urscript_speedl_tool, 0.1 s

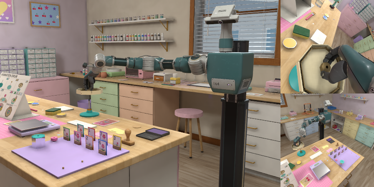R -339 291 1903, -1 100 0, -69 0 72, 25, tips 15 26 124, 24 64 125, 6 67 125, -10 43 56, -22 41 51. Base. Camera 459, 0 16 99, 100 0 0

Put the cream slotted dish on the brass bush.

speedl(in_tool([0.056, -0.053, 0.067, -0.07, -0.04, 0.00]), a=5)
rq_move(229)
set_thumb([0.000, 0.000, 0.000])
set_index([0.000, 0.000, 0.000])
set_middle([0.000, 0.000, 0.000])
set_ring([0.000, 0.000, 0.000])
set_little([0.000, 0.000, 0.000])
set_base([0.000, 0.000, 0.00])
